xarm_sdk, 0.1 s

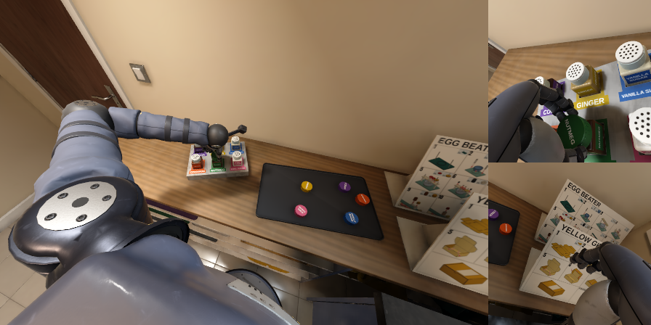R 379 -380 370, 0 0 -100, 100 0 0, 96, tips 15 -12 123, 21 106 124, 4 106 125, -13 107 122, -28 104 102. L 453 414 100, 0 0 -100, -46 -89 0, 37, tips 15 -20 124, 24 -72 125, 5 -73 125, -10 -40 60, -21 -40 54. Base. Head 34 50. Camera 114 43 636, 53 35 -77, 55 -83 0
right.set_servo_cartesian([378.7, -380.4, 369.7, -180.0, 0.0, 90.0])
right.set_gripper_position(850)
right.move_thumb(14.9, -12.0, 123.1)
right.move_index(21.1, 105.6, 124.2)
right.move_middle(4.0, 106.3, 125.3)
right.move_ring(-12.5, 106.7, 121.6)
right.move_little(-28.2, 104.4, 102.2)
left.set_servo_cartesian([453.3, 413.9, 100.3, 179.8, 0.1, -27.3])
left.set_gripper_position(328)
left.move_thumb(14.9, -20.5, 124.1)
left.move_index(23.8, -72.0, 125.2)
left.move_middle(5.5, -73.0, 125.0)
left.move_ring(-9.7, -39.9, 59.9)
left.move_little(-21.1, -39.5, 54.5)
base.move(0.0, 0.0, 0.0)
head.move(33.5, 50.4)

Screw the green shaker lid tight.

right.set_servo_cartesian([378.8, -380.7, 369.6, -180.0, 0.0, 90.0])
left.set_servo_cartesian([453.0, 413.9, 100.4, 179.8, 0.1, -52.8])
left.set_gripper_position(196)
left.move_thumb(17.5, -47.9, 115.8)
left.move_index(22.0, -56.4, 121.3)
left.move_middle(5.3, -58.4, 120.3)
left.move_ring(-9.7, -40.5, 58.2)
left.move_little(-21.1, -40.5, 52.8)
